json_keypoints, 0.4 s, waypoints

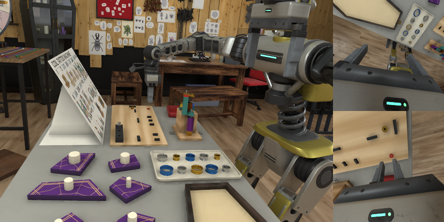R 364 -428 59, -1 0 -100, -18 -98 0, 23. L 328 251 319, 0 0 -100, 0 -100 0, 110. Base. Camera 728 706 383, -35 -89 -30, -94 35 7
{"right": {"points": [365.0, -428.3, 179.0, 368.4, -406.5, 59.1, 360.4, -448.9, 59.0]}, "left": {"points": [328.2, 251.4, 439.3, 328.3, 186.4, 319.3, 328.3, 316.4, 319.3]}, "base": [0.0, 0.0, 0.000]}

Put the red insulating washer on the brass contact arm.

{"right": {"points": [366.8, -438.8, 164.7, 370.5, -417.5, 44.7, 362.5, -459.9, 44.7]}, "left": {"points": [328.2, 251.5, 439.2, 328.3, 186.6, 319.2, 328.3, 316.6, 319.2]}, "base": [-0.1, 0.0, 0.000]}
